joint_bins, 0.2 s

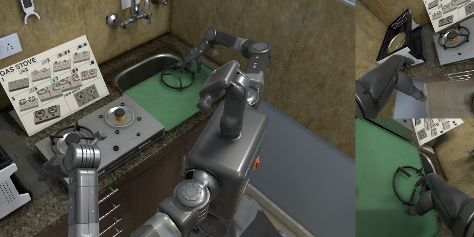R joints 84 86 -98 62 135 -61 -76, 398 -616 880, 0 0 -100, 80 60 0, 46, tips 15 5 124, 15 88 126, 6 43 74, -10 40 66, -21 39 59. L joints 89 75 -54 127 80 -93 48, 394 307 1112, 0 0 -100, -100 0 0, 96, tips 15 12 123, 21 -106 124, 4 -106 125, -13 -107 122, -28 -104 102. Torso joints 281. Base. Camera -129 724 2039, 27 -63 -72, -89 -45 6

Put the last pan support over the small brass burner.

128 128 128 128 128 128 128 98 128 134 128 128 123 128 128 128 128 128 128 128 128 128 128 128 128 128 128 128 128 128 255 128 128 128 128 128 128 128 128 128 128 128 128 128 128 128 128 128 128 128
